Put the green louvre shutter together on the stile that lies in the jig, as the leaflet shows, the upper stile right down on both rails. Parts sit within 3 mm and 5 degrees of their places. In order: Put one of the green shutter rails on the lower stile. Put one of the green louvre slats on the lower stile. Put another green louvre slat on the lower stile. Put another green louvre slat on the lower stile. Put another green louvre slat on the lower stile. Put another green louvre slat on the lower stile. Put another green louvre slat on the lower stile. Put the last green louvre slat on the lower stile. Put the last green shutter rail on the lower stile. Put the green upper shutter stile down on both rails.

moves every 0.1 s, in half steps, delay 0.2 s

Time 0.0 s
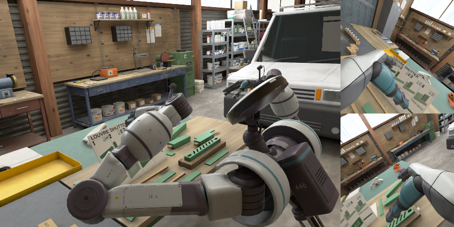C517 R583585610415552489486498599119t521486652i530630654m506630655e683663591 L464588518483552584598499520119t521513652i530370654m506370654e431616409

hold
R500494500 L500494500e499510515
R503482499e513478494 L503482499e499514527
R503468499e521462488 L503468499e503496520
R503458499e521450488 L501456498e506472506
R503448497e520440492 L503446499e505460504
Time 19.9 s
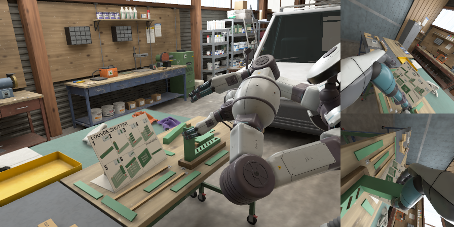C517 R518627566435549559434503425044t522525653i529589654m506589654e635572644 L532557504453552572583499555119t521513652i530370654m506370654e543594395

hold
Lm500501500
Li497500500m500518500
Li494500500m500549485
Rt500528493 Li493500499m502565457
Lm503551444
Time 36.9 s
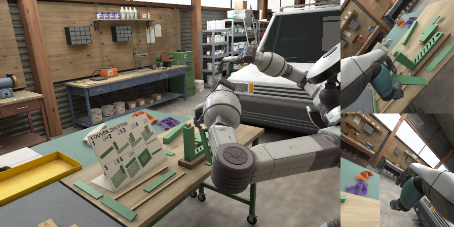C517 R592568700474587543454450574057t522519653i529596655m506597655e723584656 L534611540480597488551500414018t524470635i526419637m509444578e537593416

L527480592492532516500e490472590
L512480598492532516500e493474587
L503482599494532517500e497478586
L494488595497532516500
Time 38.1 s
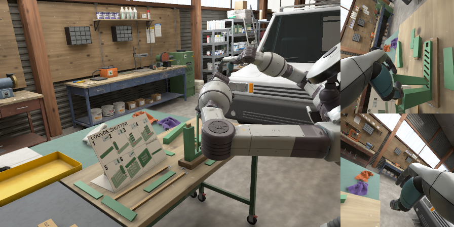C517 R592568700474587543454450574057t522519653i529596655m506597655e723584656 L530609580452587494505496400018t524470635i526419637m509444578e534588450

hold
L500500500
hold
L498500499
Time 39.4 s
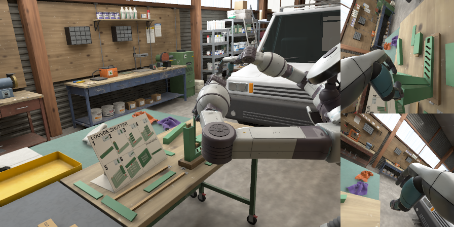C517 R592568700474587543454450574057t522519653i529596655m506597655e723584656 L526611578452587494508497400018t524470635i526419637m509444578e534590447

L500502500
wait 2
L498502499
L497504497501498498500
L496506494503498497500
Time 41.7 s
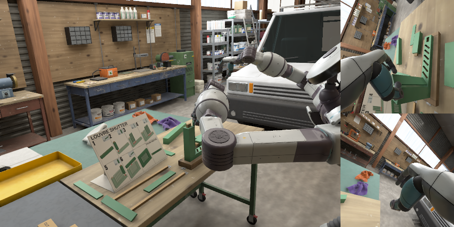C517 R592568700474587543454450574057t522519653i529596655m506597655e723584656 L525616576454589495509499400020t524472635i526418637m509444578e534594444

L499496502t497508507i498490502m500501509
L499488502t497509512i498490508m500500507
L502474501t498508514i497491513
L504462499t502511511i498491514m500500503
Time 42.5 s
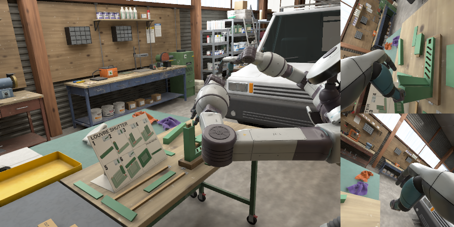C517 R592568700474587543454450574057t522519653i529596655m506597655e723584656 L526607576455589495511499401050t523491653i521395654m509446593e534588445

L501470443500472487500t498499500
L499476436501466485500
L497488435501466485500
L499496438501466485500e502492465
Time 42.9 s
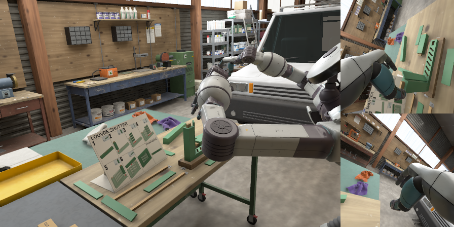C517 R592568700474587543454450574057t522519653i529596655m506597655e723584656 L527599566463592488527499404049t522489653i521394654m509446593e534583440

L500504441503464486500e503494463
L501508443503464486500
L501512449503464484500
L501514454505464485500
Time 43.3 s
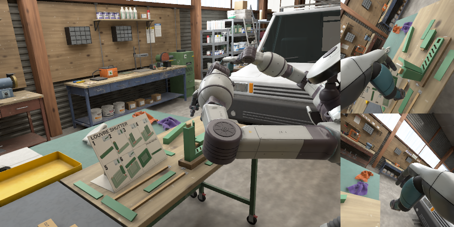C517 R592568700474587543454450574057t522519653i529596655m506597655e723584656 L528598552477596483551497414049t521489653i521394654m509446593e535583431

L503516461507466487500
L504516465507466487500
L506514472507466487500
L505514479508466490500e501508490
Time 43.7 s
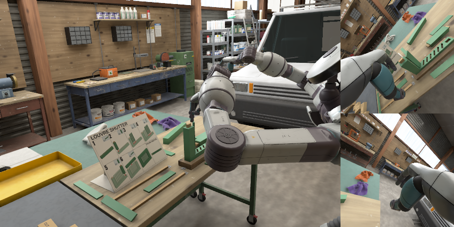C517 R592568700474587543454450574057t522519653i529596655m506597655e723584656 L529602542492598484571495430049t521489653i521394654m509446593e535586425

L507516486508464490500e501504492
L510516491510464491500e501492490
L511514500512466491500e503478492
L513514507512466491500e501482498
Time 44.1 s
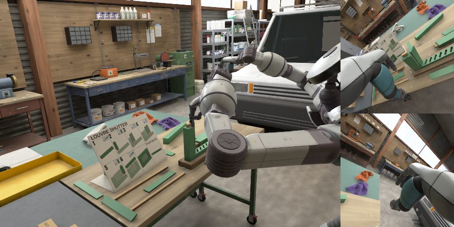C517 R592568700474587543454450574057t522519653i529596655m506597655e723584656 L531605538504599490586492450049t521489653i521394654m509446593e536587423

L516514514512466491500e501474504
L516518521511466493500e499476515
L516514527512466496500e498480523
L518518532515466495500e500474525
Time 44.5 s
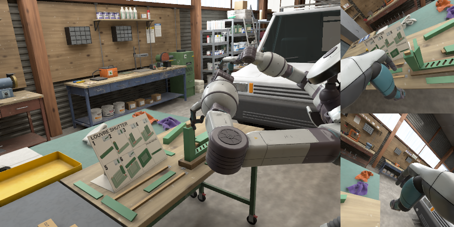C517 R592568700474587543454450574057t522519653i529596655m506597655e723584656 L534608541511599501596490473049t521489653i521394654m509446593e536582423

L518514538514466496500e498478531
L521516543514466496500e498476542
L523516548513464498500e498474548
L524516553515464499500e499480557
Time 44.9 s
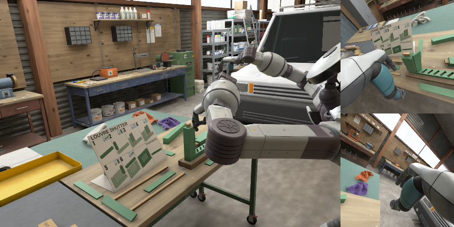C517 R592568700474587543454450574057t522519653i529596655m506597655e723584656 L538612549513598515599487498049t521489653i521394654m509446593e535577431

L524518557515466501500e500472561
L522522557515468501500e504472561
L522534552512472502500
L519554543510476501500
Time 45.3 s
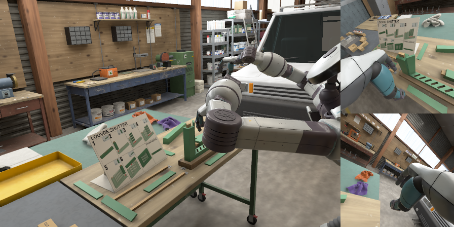C517 R592568700474587543454450574057t522519653i529596655m506597655e723584656 L543615561508596528596486522049t521489653i521394654m509446593e536572443

L512576532508482501500
L508594520504488499500e498550531
L505602515504492501500e497552520
L506600513504494501500e498552516
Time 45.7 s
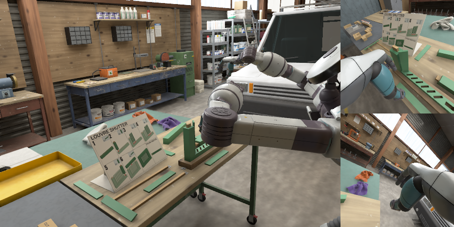C517 R592568700474587543454450574057t522519653i529596655m506597655e723584656 L546629570502593536592484537049t521489653i521394654m509446593e535580453

L507592509502496501500
L504574506502496501500
L501552503
L499530502
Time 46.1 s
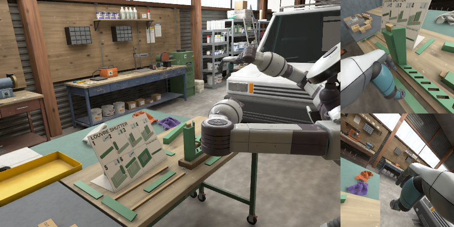C517 R592568700474587543454450574057t522519653i529596655m506597655e723584656 L547649573500593537590484540049t521489653i521394654m509446593e535591456

L500512500
hold
hold
L500514500e501500504
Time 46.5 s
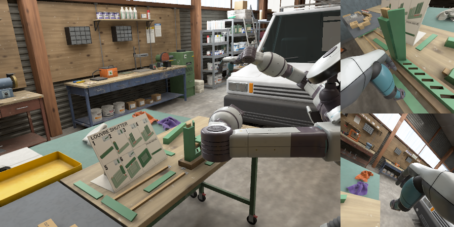C517 R592568700474587543454450574057t522519653i529596655m506597655e723584656 L547655573500593538590484541049t521489653i521394654m509446593e535594457

L500528500
L500538500
L500540500500498500500
L500534500
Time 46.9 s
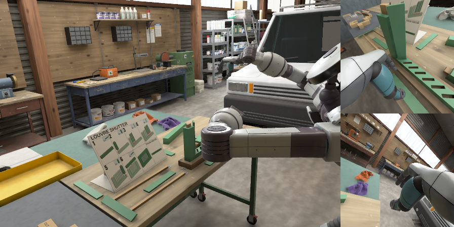C517 R592568700474587543454450574057t522519653i529596655m506597655e723584656 L547659573500593538590484541049t521489653i521394654m509446593e535596457

L500526500e501510503
L501520498
L501516498
L505512493
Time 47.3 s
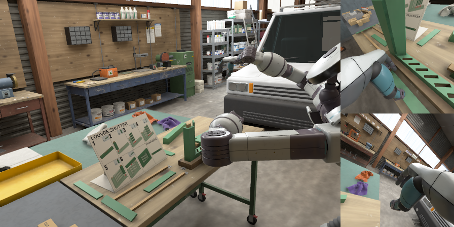C517 R592568700474587543454450574057t522519653i529596655m506597655e723584656 L547666573499593538589484542049t521489653i521394654m509446593e535600457

L510504491
L519502483
L527502478i500501500
L528502476e498500487
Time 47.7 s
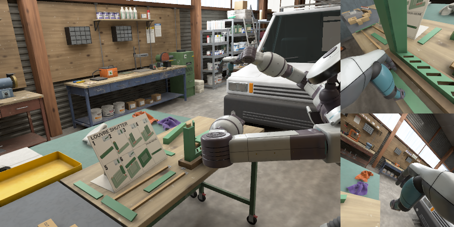C517 R592568700474587543454450574057t522519653i529596655m506597655e723584656 L549668571499593538590484541049t521489653i521394654m509446593e535601456

L522500480e499496491
L512496489
L503488499500500500500
L497476503500502500500
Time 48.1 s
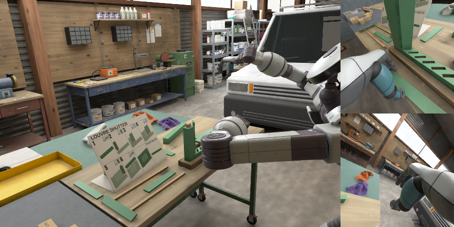C517 R592568700474587543454450574057t522519653i529596655m506597655e723584656 L554668567499593538590484541048t521489653i522395654m509446593e535601454

L496468501500506500500
L493464495501516503500
L492462493501526504500e496464465
L493466491500530506500e494462456
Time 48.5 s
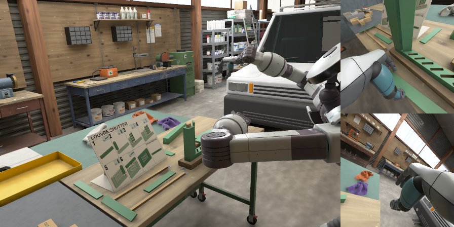C517 R592569700474587543454450574057t522519653i529596655m506597655e723584656 L553662567500593538591484538048t521489653i522395654m509446593e535597452

L493470489502534507500e497470448
L494476487502536505500e499480442
L492480487504536506500e501484437
L492488487504536506500
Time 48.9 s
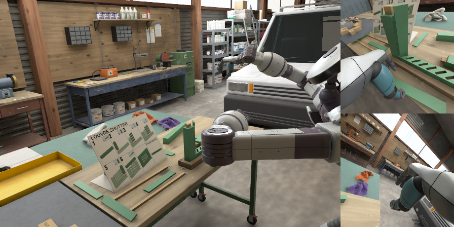C517 R592568700474587543454450574057t522519653i529596655m506597655e723584656 L552655565504593538598489516048t521489653i522395654m509446593e534590442

L492492487504536506500
L492502487504534506500
L491506488505534504500e506504436
L491514488505536504500e508504441
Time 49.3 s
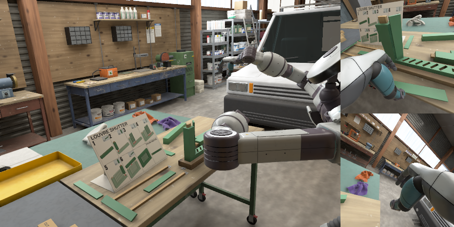C517 R592568700474587543454450574057t522519653i529596655m506597655e723584656 L551653562510592538599494489048t521489653i521395654m509446593e535589429

L491522488507536505500e510516442
L492536487507534505500e510522442
L492546487508532503500
L493544491506526502500
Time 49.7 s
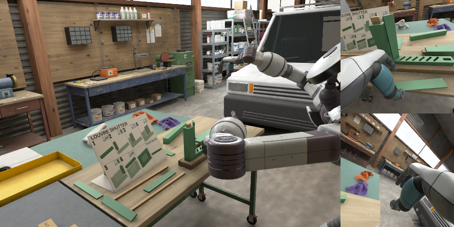C517 R592568700474587543454450574057t522519653i529596655m506597655e723584656 L549656560516592537593499463048t521489653i521395654m509446593e536592417

L496536494504516499500
L499520497503508499500
L500510500
hold
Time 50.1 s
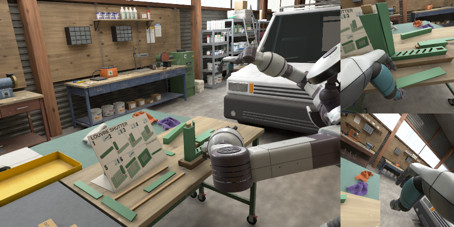C517 R592568700474587543454450574057t522519653i529596655m506597655e723584656 L548665558521591537586501448048t521489653i521395654m509446593e538596412

hold
L500504500t500499499i500503497
L502510501t501495494i501506491
L503518503500498500500t502491486i502508486
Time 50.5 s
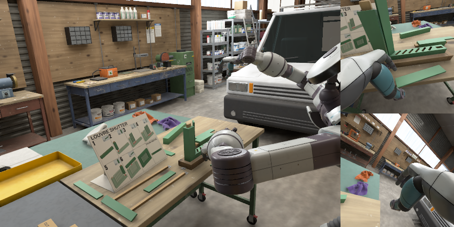C517 R592568700474587543454450574057t522519653i529596655m506597655e723584656 L548665558521591537585501448048t521489653i522395654m509446593e538597412

L505522504t502490482i502507487e499512510
L505522504t501495490i501503492e499514508
L504520506t501496494i500499501e499512508
L504520506t501499497i501501497e499512510
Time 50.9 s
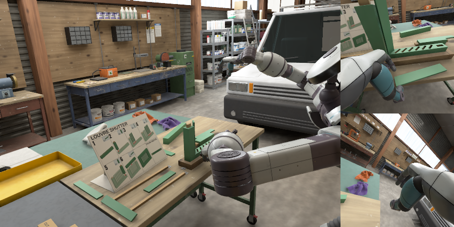C517 R592568700474587543454450574057t522519653i529596655m506597655e723584656 L549669559521591537586501449031t524478637i524406639m509446593e538599413

L504518506e499514508
L504516506e499512508
L502510507
L501510504
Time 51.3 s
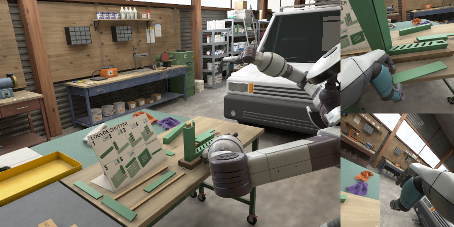C517 R592568700474587543454450574057t522519653i529596655m506597655e723584656 L550673560521591537586501449029t525476633i525408635m509446593e537602415

L499508502
L500506500
L502506501i499500501
hold
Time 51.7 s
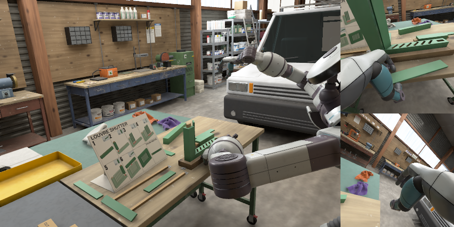C517 R592568700474587543454450574057t522519653i529596655m506597655e723584656 L550675561521591537586502449029t525476633i525408634m509446593e537603416

hold
L500506500
hold
Lt500499500i500501501
L500502500t499495500i500504501
L502498501
L502496501t500496500i501505500
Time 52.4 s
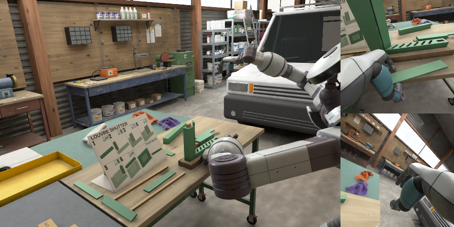C517 R592568700474587543454450574057t522519653i529596655m506597655e723584656 L550675561520591537586502449028t525475633i525409634m509446593e537603416

L500498500t500497500i500505500
Li500505500
Lt500498500i500505500
Lt500501500i500501499
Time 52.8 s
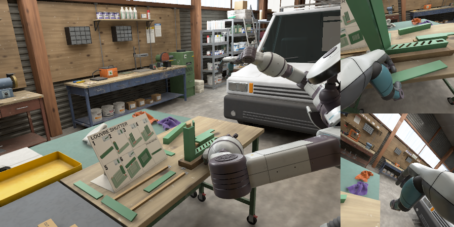C517 R592568700474587543454450574057t522519653i529596655m506597655e723584656 L550674561521591537586501449019t524470633i525415635m509446593e537603416

Lt501496499i501505498m500500497
L500498500499500502500t501492498i501508497m500501496
L500492500497500503500t501495498i501505498m500500496
L502484501494500504500t500492498i501508498m500500496
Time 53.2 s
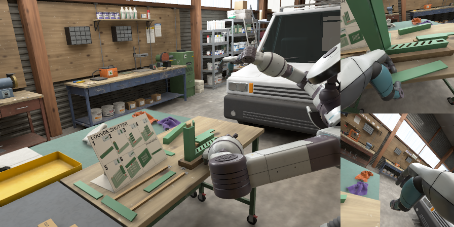C517 R592568700474587543454450574057t522519653i529596655m506597655e723584656 L550674561520591537586502449018t524470633i526417635m509446590e537603416

L501476503490500505500t500492497m500500496e493464525
L502464505484500509500m500500496e490446539
L504452508478500514500t500494497i501507497m500500496e489436549
L509446512474500514500t500493497i501509496m500500496e491428567
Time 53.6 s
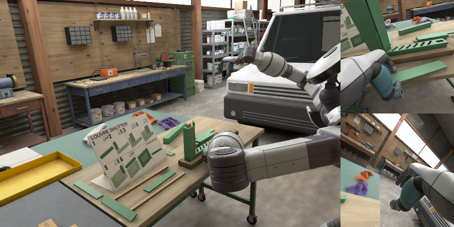C517 R592568700474587543454450574057t522519653i529596655m506597655e723584656 L550669561516594530586502449017t524469634i525417636m509446585e536596421

L511442517473500516500t501492497i502510496m500500496e494422576
L514436522473500516500t501490496i502511495m500499497e498418578
L517436525474500514500i502512495e503426582
L517434529479500512500t500489496m500498499e506432574
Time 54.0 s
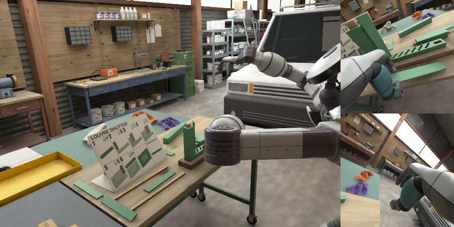C517 R592568700474587543454450574057t522519653i529596655m506597655e723584656 L552657563505599513586502449017t525469634i526417636m509446580e535580435

L519434530487500508500e512438563
L516428527492500506500e512444544
L512428521t501491497i502510496e513452530
L509422516t500495497i501507497m500500499e512452513
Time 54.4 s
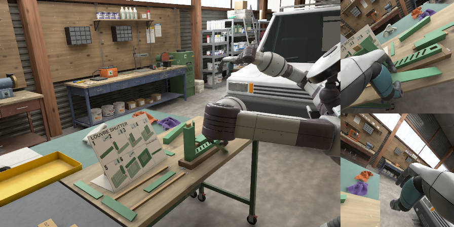C517 R592569700474587543454450574057t522519653i529596655m506597655e723584656 L555643569499600502586502449018t524469634i525417636m509444579e537567448

L509422512t500496498i501506498e513454507
L507426511e511460504
L505432510e511464504
L504448508
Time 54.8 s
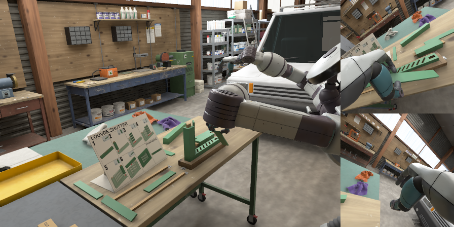C517 R592568700474587543454450574057t522519653i529596655m506597655e723584656 L557626572498600501586502449018t524469634i526417636m509444578e539557450

L502466505
hold
L500496500
hold
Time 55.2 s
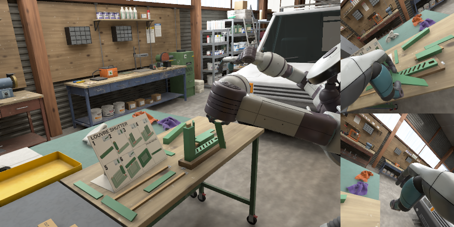C517 R592568700474587543454450574057t522519653i529596655m506597655e723585656 L558618573498600501586502449018t524469634i526417636m509444578e540553450

hold
L497498503497504501500t500495498i501507497
L494494506495510502500t500494498
L490490511494516504500
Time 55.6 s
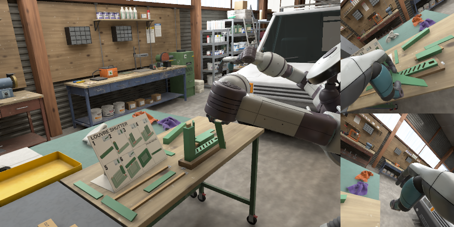C517 R592568700474587543454450574057t522519653i529596655m506597655e723585656 L557618573498600501585502447018t524469634i526417636m509444578e541553450

L487486512494522506500
L484482516491528507500
L481478519490532509500t500493497i501508497e506484502
L480478521490534511500t501492497i502510496
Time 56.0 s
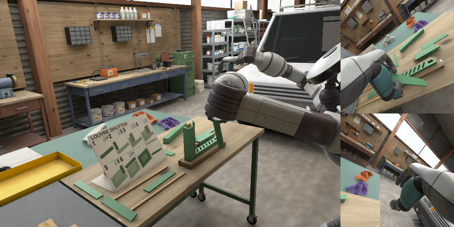C517 R592568700474587543454450574057t522519653i529596655m506597655e723585656 L554615576493600495576502435018t524469634i526417636m509444578e541552451

L480478521490534511500t501490496i502511495
L481478519492534512500t501489496i502512495
L479478518493534513500t501487495i502514494
L479480516493534513500t501486494i502515493
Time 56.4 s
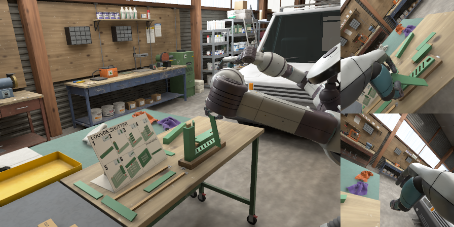C517 R592568700474587543454450574057t522519653i529596655m506597655e723584656 L550610580483598490556502417018t524469634i526417636m509444578e542550452

L481480517493534513500e501494496
L481482517495536513500e502494494
L481484517497534514500
L480494514497532514500
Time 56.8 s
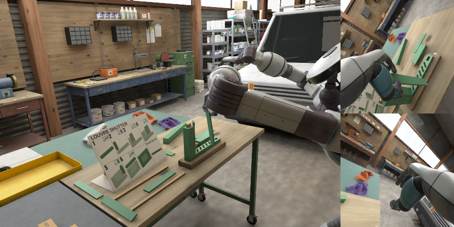C517 R592568700474587543454450574057t522519653i529596655m506597655e723584656 L545606584470595491533502405018t525469634i525417636m509444578e542549451

L476500513497530514500
L470510506499526510500
L468516499499518508500
L468520493501510504500
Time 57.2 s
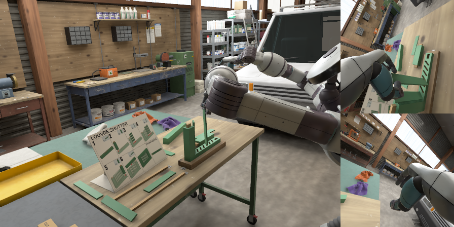C517 R592568700474587543454450574057t522519653i529596655m506597655e723584656 L539605586460591497511501401018t525469634i525417636m509444578e541552450

L469520491t500487495i502513494
L475514491500502500500t500492496i502509496e496508486
L486510493t500494497i501507497
hold
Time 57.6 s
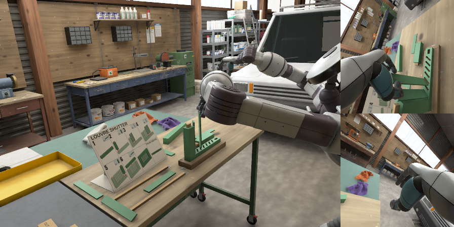C517 R592568700474587543454450574057t522519653i529596655m506597655e723584656 L533609585458591499506501400018t524469634i525417636m509444578e540555447

L500502500
hold
hold
L493502495
L488504492
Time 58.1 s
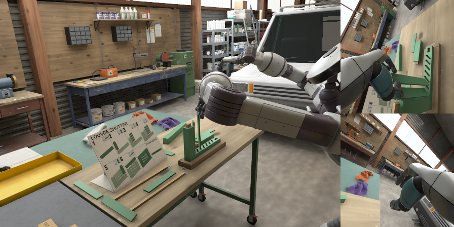C517 R592568700474587543454450574057t522519653i529596655m506597655e723584656 L532610585458591499505501400018t525469634i525417636m509444578e540556446

L484506490
L482506490
L487508493
L497508497
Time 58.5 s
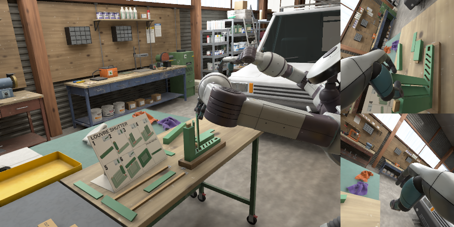C517 R592568700474587543454450574057t522519653i529596655m506597655e723584656 L529611583457591499505501400018t525469634i525417636m509444578e539557444

L500508500
L500508500
L500508500
L500506500
